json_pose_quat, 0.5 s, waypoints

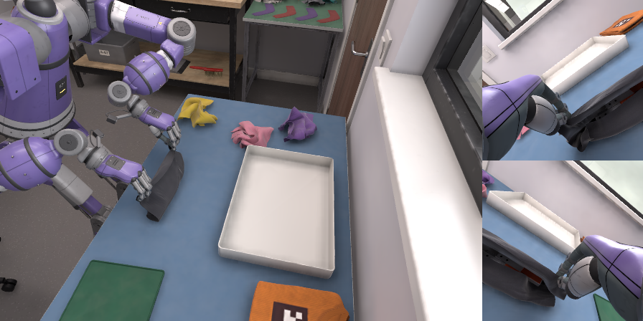R 407 -223 90, 28 0 -96, 96 -1 28, 0, tips 15 50 120, 21 60 126, 3 56 124, -12 51 122. L 407 -20 90, 28 0 -96, -96 1 -28, 0, tips 17 -55 118, 23 -58 126, 5 -50 123, -13 -49 122. Base. Camera 790 -712 762, -15 71 -69, 97 24 3
{"right": {"position": [0.407, -0.223, 0.090], "rotation": [0.097, 0.702, 0.698, 0.100], "gripper": 0.000, "thumb": [0.015, 0.050, 0.120], "index": [0.021, 0.060, 0.126], "middle": [0.003, 0.056, 0.124], "ring": [-0.012, 0.051, 0.122]}, "left": {"position": [0.407, -0.020, 0.090], "rotation": [0.100, -0.698, 0.702, -0.099], "gripper": 0.000, "thumb": [0.017, -0.055, 0.118], "index": [0.023, -0.058, 0.126], "middle": [0.005, -0.050, 0.123], "ring": [-0.013, -0.049, 0.122]}, "base": [0.000, 0.000, 0.000]}

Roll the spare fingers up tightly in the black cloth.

{"right": {"position": [0.408, -0.223, 0.091], "thumb": [0.020, 0.073, 0.106], "index": [0.020, 0.034, 0.114], "middle": [0.004, 0.046, 0.119]}, "left": {"position": [0.408, -0.020, 0.090], "thumb": [0.020, -0.075, 0.106], "index": [0.019, -0.033, 0.115], "middle": [0.005, -0.044, 0.120]}}
